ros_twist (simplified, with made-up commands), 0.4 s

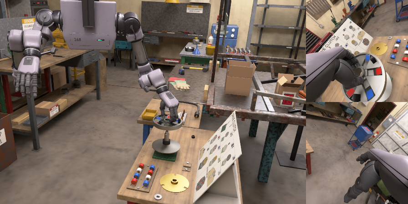R 476 -199 399, 0 0 -100, 100 0 0, 96, tips 15 -12 123, 26 105 124, 5 106 125, -16 106 122, -40 102 103. L 379 392 207, 0 0 -100, -81 -59 0, 30, tips 15 -24 124, 22 -69 125, 5 -68 125, -12 -42 56, -28 -40 51. Base. Camera 1601 122 778, -92 14 -36, 14 99 4

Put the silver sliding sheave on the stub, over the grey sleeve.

right_twist: {linear: {x: 0.000, y: 0.000, z: 0.000}, angular: {x: 0.00, y: 0.00, z: 0.00}}
right_gripper: {position: 0.096}
right_thumb: {thumb_x: 0.000, thumb_y: 0.000, thumb_z: 0.000}
right_index: {index_x: 0.000, index_y: 0.000, index_z: 0.000}
right_middle: {middle_x: 0.000, middle_y: 0.000, middle_z: 0.000}
right_ring: {ring_x: 0.000, ring_y: 0.000, ring_z: 0.000}
right_little: {little_x: 0.000, little_y: 0.000, little_z: 0.000}
left_twist: {linear: {x: -0.001, y: 0.003, z: -0.018}, angular: {x: 0.00, y: 0.00, z: 0.00}}
left_gripper: {position: 0.015}
left_thumb: {thumb_x: 0.000, thumb_y: 0.000, thumb_z: 0.000}
left_index: {index_x: 0.000, index_y: 0.000, index_z: 0.000}
left_middle: {middle_x: 0.000, middle_y: 0.000, middle_z: 0.000}
left_ring: {ring_x: 0.000, ring_y: 0.000, ring_z: 0.000}
left_little: {little_x: 0.000, little_y: 0.000, little_z: 0.000}
cmd_vel: {linear: {x: 0.000, y: 0.000}, angular: {z: 0.000}}
